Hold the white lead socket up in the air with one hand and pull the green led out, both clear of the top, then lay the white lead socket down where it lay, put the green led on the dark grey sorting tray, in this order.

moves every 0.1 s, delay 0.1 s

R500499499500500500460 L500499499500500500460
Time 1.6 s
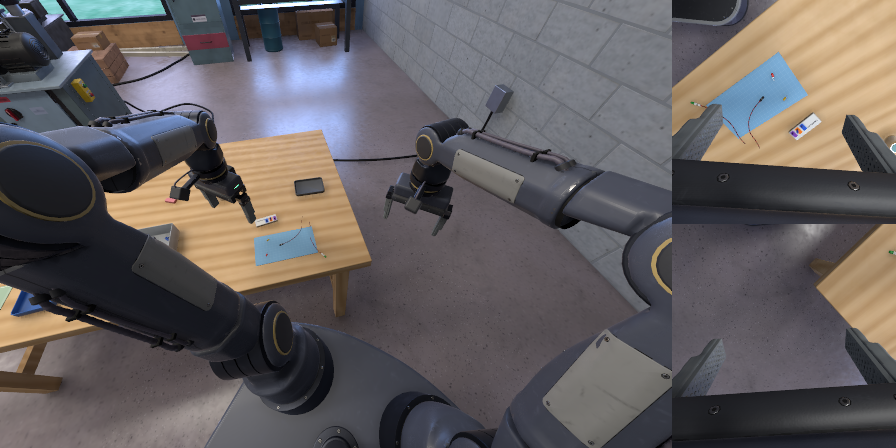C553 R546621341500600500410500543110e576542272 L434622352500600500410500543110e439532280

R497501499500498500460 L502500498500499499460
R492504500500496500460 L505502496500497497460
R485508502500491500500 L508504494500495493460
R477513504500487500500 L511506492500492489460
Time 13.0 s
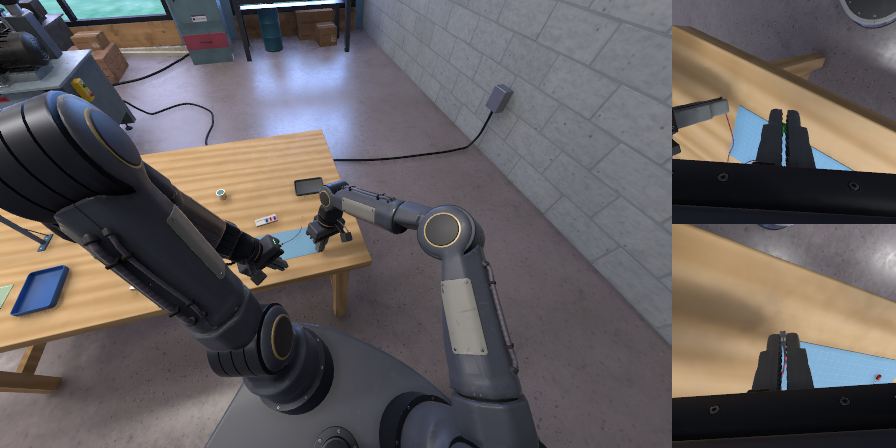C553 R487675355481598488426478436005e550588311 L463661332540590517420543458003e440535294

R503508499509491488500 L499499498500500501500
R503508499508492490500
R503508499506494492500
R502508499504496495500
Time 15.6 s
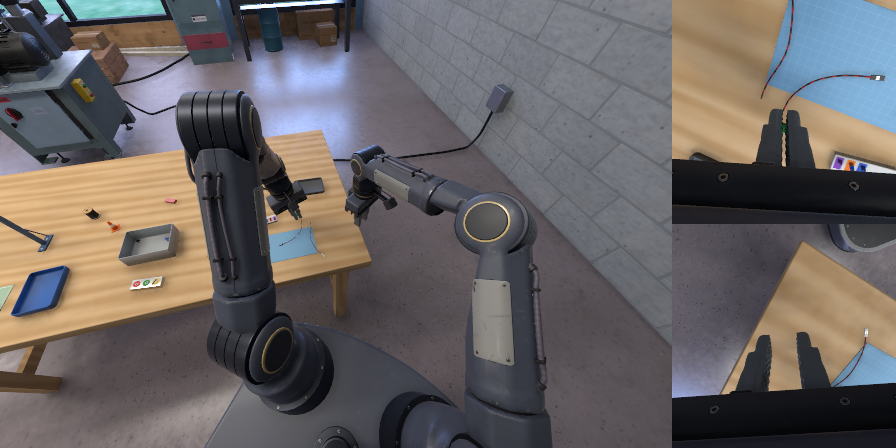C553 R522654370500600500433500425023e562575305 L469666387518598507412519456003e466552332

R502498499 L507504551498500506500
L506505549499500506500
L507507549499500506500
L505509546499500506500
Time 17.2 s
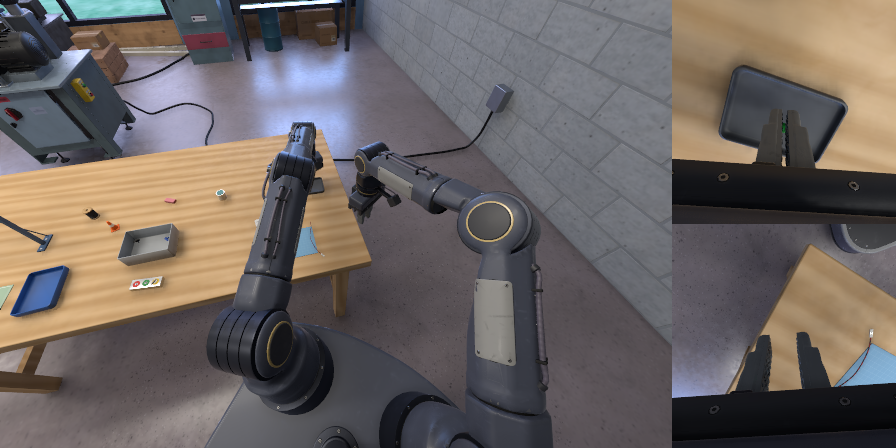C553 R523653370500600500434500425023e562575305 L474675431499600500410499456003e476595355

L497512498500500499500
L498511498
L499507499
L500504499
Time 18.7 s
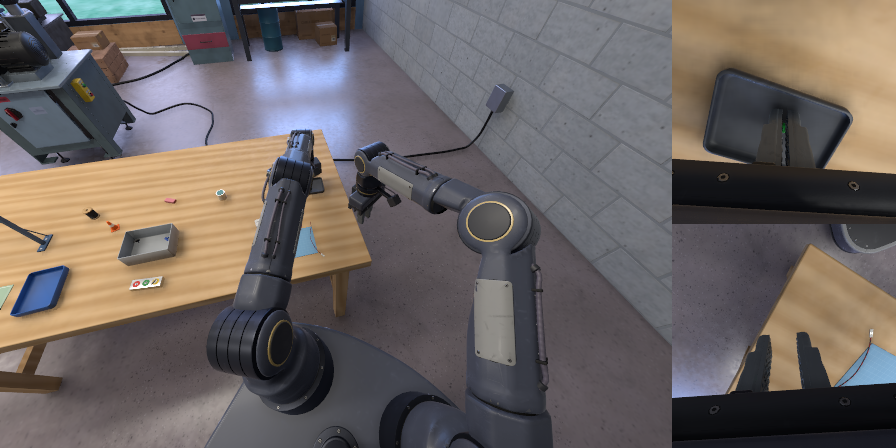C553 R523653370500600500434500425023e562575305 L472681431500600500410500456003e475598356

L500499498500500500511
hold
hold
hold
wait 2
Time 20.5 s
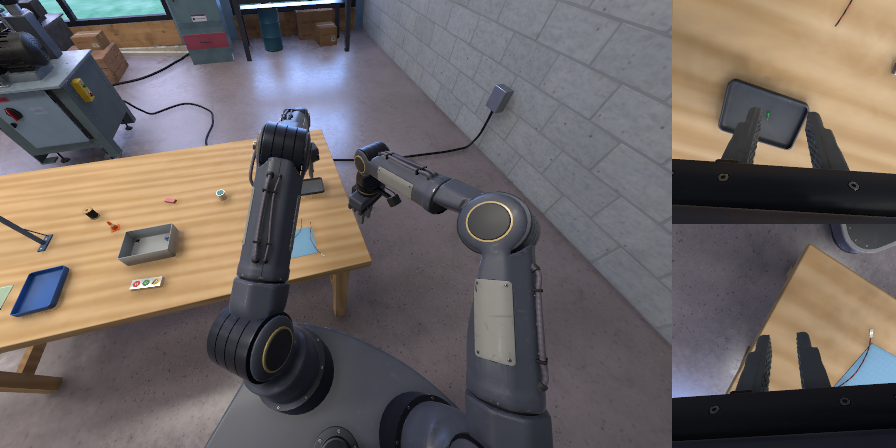C553 R523653370500600500434500425023e562575305 L472656419501600501410501456040e476570345

hold
hold
hold
hold
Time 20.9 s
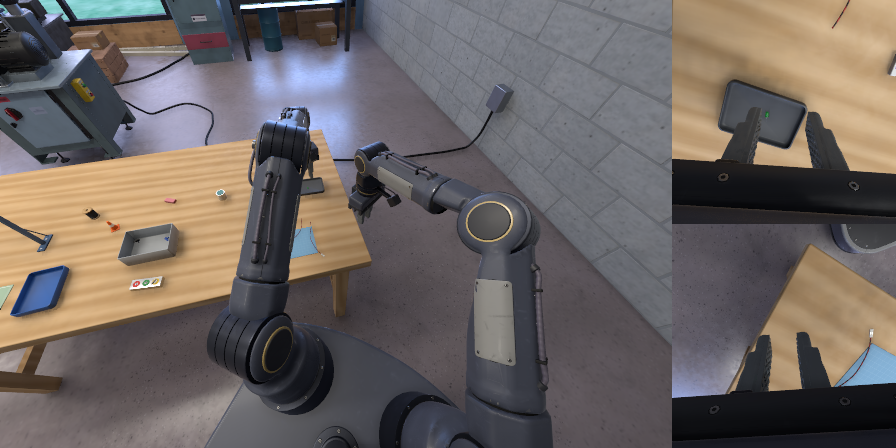C553 R523653370500600500434500425023e562575305 L472656419501600500410501456040e476570345

hold
hold
hold
hold
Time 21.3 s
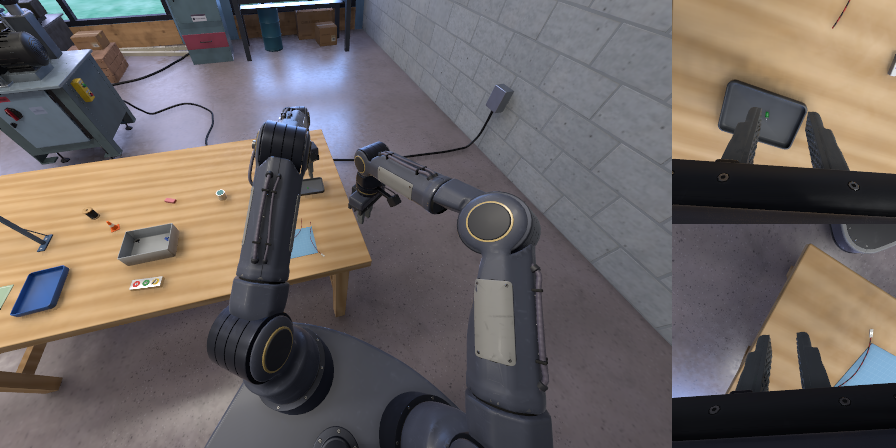C553 R523653370500600500434500425023e562575305 L472656419501600500410501456040e476570345

done
